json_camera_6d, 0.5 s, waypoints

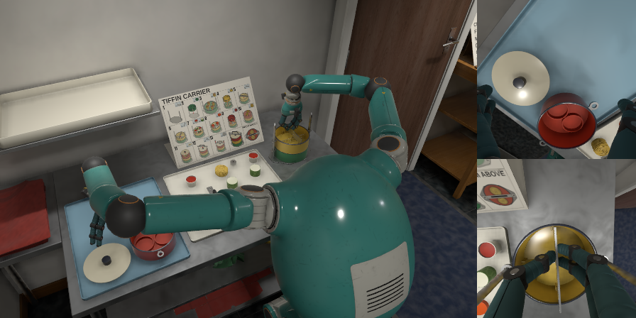R 217 -137 1570, 1 64 77, 91 -33 26, 0, tips 0 -8 145, 12 8 146, -12 8 146. L -408 205 1206, 1 75 66, 34 -62 71, 126, tips 0 96 131, 12 -95 133, -12 -95 133. Base. Camera 1844, -1 -76 -65
{"right": {"position": [0.217, -0.137, 1.570], "rotation": [-0.418, -0.698, 0.581, 0.908, -0.327, 0.261], "gripper": 0.000, "thumb": [0.000, -0.008, 0.145], "index": [0.012, 0.008, 0.146], "middle": [-0.012, 0.008, 0.146]}, "left": {"position": [-0.408, 0.205, 1.206], "rotation": [-0.941, -0.214, 0.263, 0.339, -0.621, 0.707], "gripper": 0.126, "thumb": [0.000, 0.096, 0.131], "index": [0.012, -0.095, 0.133], "middle": [-0.012, -0.095, 0.133]}, "base": [0.000, 0.000, 0.000]}

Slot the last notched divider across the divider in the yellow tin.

{"right": {"position": [0.217, -0.122, 1.581], "rotation": [-0.419, -0.698, 0.581, 0.908, -0.328, 0.261], "gripper": 0.000, "thumb": [0.000, 0.000, 0.141], "index": [0.012, 0.002, 0.144], "middle": [-0.012, 0.002, 0.144]}, "left": {"position": [-0.408, 0.205, 1.206], "rotation": [-0.941, -0.214, 0.263, 0.339, -0.621, 0.707], "gripper": 0.126, "thumb": [0.000, 0.095, 0.132], "index": [0.012, -0.095, 0.133], "middle": [-0.012, -0.095, 0.133]}, "base": [0.000, 0.000, -0.001]}
